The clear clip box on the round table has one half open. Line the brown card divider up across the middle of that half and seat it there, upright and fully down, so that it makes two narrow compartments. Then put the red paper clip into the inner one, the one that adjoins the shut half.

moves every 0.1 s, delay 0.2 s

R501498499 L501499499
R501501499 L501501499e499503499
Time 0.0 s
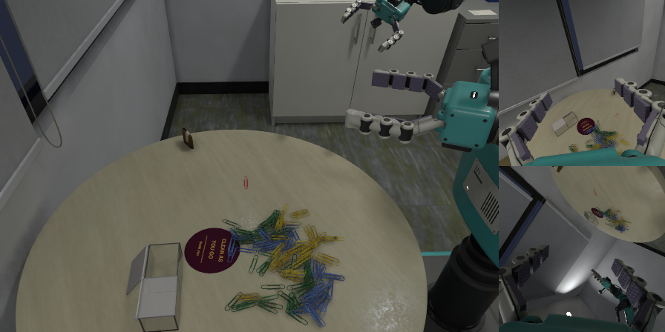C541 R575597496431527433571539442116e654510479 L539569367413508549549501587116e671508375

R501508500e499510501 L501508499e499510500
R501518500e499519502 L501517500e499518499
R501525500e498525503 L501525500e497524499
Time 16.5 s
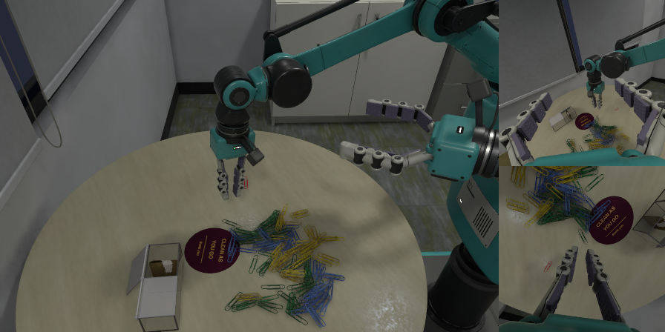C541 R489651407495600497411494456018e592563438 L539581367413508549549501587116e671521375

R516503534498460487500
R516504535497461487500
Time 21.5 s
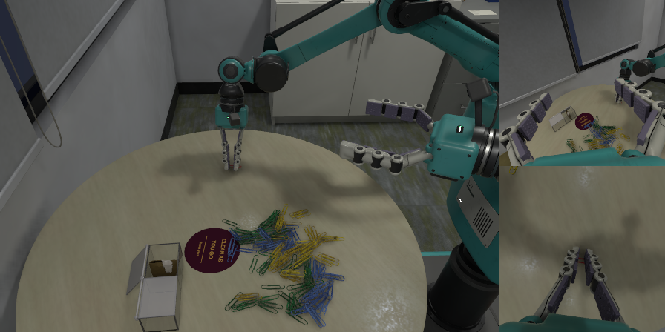C541 R487671454496594465401500510012e585570467 L539581367413508549549501587116e671521375

R504499532
R505499532
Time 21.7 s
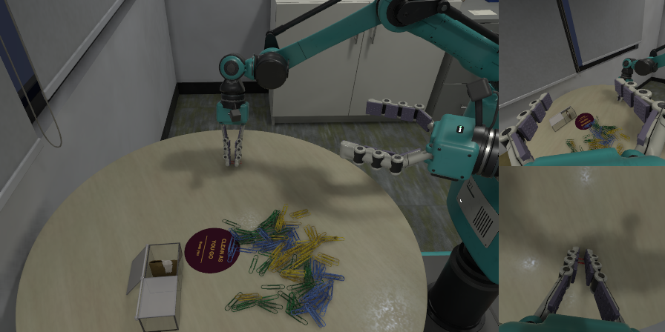C541 R488671458496594466401500510012e586569469 L539581367413508549549501587116e671521375

R505499532
R505499532
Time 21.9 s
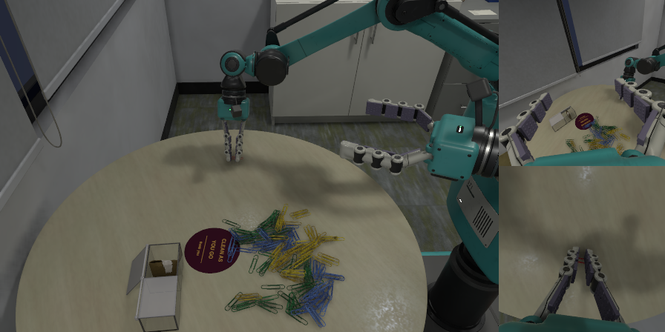C541 R488671464496594466401500511012e586569471 L539581367413508549549501587116e671521375

R504499531
R504499531
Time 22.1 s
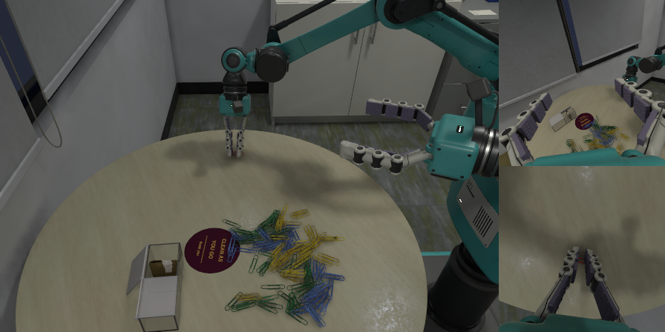C541 R489671469496594466401500511012e586570474 L539581367413508549549501587116e671521375

R504499528
R504499526
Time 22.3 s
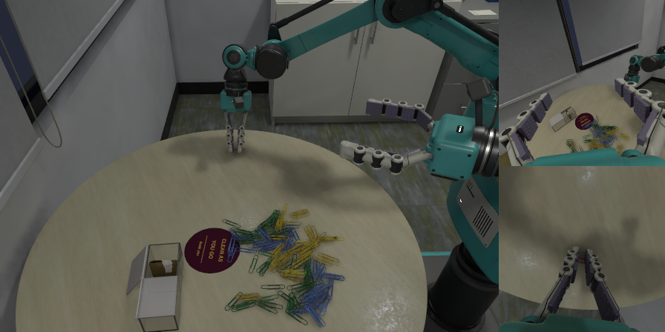C541 R489671474496594466401500511012e587570476 L539581367413508549549501587116e671521375

R503499521
R502499516
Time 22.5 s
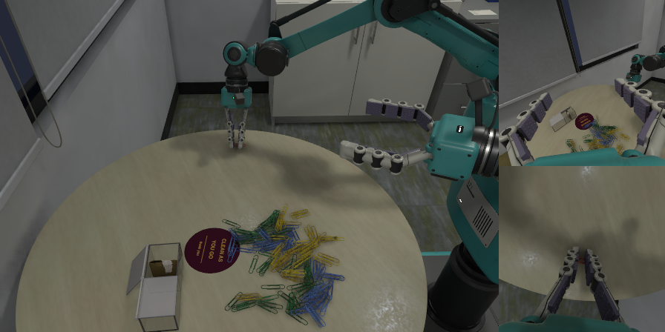C541 R490671479496594466401500510012e587570478 L539581367413508549549501587116e671521375

R502499510
R501499505
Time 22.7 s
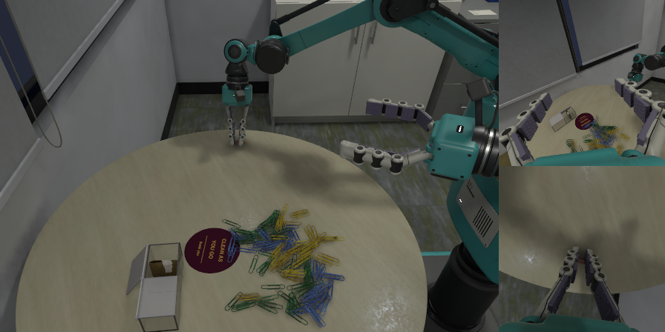C541 R490671482496594466401500510012e587571480 L539581367413508549549501587116e671521375

hold
hold
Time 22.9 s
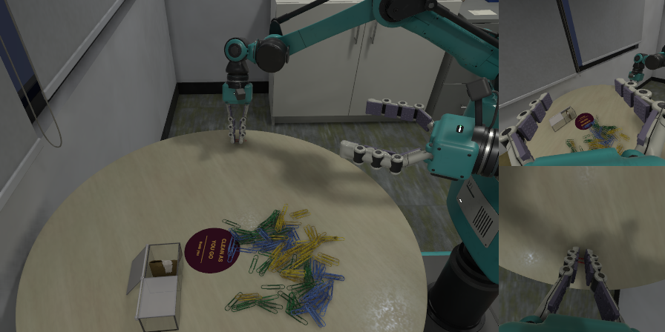C541 R491671484496594466401500510012e587571481 L539581367413508549549501587116e671521375

hold
R502499499
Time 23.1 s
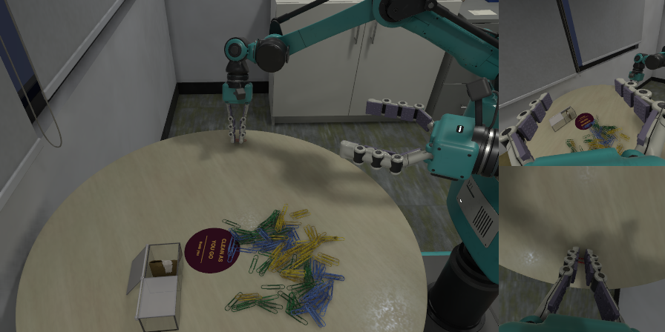C541 R490671484497594466401500510012e587571481 L539581367413508549549501587116e671521375

R503499499
R504499503500503500500
R504499508500506500500
R503499513500511500500
